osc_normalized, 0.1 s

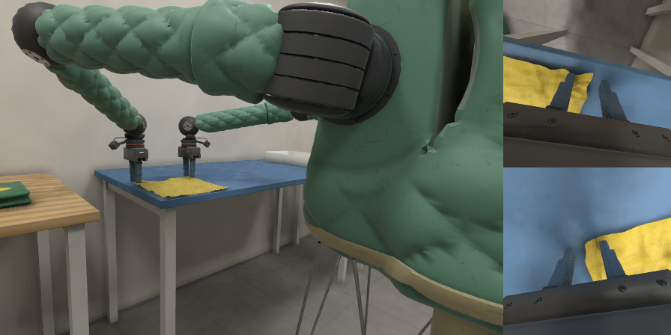R 917 -90 824, -3 0 -100, -100 1 3, 38. L 922 143 824, -3 0 -100, 100 -1 -3, 38. Base. Camera -145 581 1040, 70 -70 -14, -70 -71 4

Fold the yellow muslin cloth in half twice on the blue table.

[0.000, 0.001, -0.023, 0.000, 0.000, 0.000, 0.30, 0.000, -0.001, -0.017, 0.000, 0.000, 0.000, 0.30, 0.000, 0.000, 0.000]
